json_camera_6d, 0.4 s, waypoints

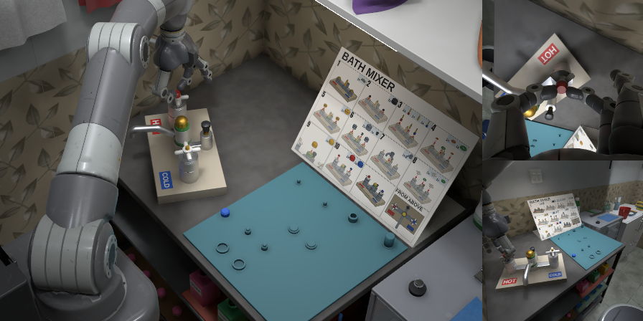R -164 -174 1885, -1 71 70, 54 -59 60, 14, tips 0 -21 158, 30 95 176, 0 16 160, -30 96 176. Base. Camera 1343, 0 -71 -71
{"arm": {"position": [-0.164, -0.174, 1.885], "rotation": [-0.839, -0.385, 0.385, 0.544, -0.587, 0.600], "gripper": 0.014, "thumb": [0.000, -0.021, 0.158], "index": [0.030, 0.095, 0.176], "middle": [0.000, 0.016, 0.160], "ring": [-0.030, 0.096, 0.176]}, "base": [0.000, 0.000, 0.000]}

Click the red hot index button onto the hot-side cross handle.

{"arm": {"position": [-0.164, -0.174, 1.886], "rotation": [-0.839, -0.384, 0.385, 0.544, -0.587, 0.599], "gripper": 0.031, "thumb": [0.000, -0.031, 0.158], "index": [0.030, 0.104, 0.172], "middle": [0.000, 0.027, 0.160], "ring": [-0.030, 0.104, 0.172]}, "base": [0.000, 0.000, -0.001]}
